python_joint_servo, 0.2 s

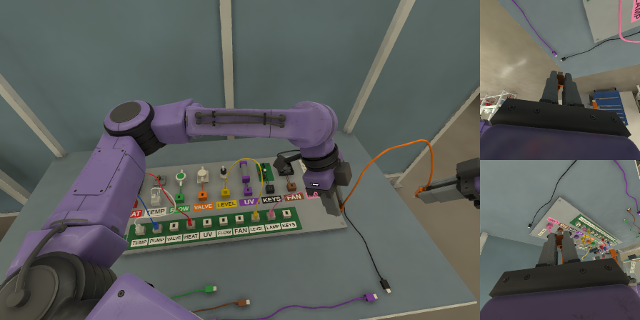R joints 91 56 98 86 -37 -97 -23, 570 -232 272, 7 49 -87, -99 14 0, 15. L joints 96 31 94 104 -48 -81 -3, 440 -44 271, -7 -49 -87, 99 -14 0, 15. Torso joints 736. Base. Camera 121 33 692, 61 30 -73, 45 -90 0
right.servo_j([1.595, 0.985, 1.708, 1.503, -0.646, -1.685, -0.400])
right.gripper.move(0.015)
left.servo_j([1.669, 0.544, 1.633, 1.819, -0.837, -1.405, -0.059])
left.gripper.move(0.015)
torso.move(0.736)
base.move(0.000, 0.000, 0.000)

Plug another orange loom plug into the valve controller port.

right.servo_j([1.595, 0.982, 1.707, 1.501, -0.647, -1.685, -0.399])
right.gripper.move(0.000)
left.servo_j([1.669, 0.546, 1.634, 1.821, -0.837, -1.404, -0.060])
left.gripper.move(0.000)
base.move(0.000, 0.000, 0.054)
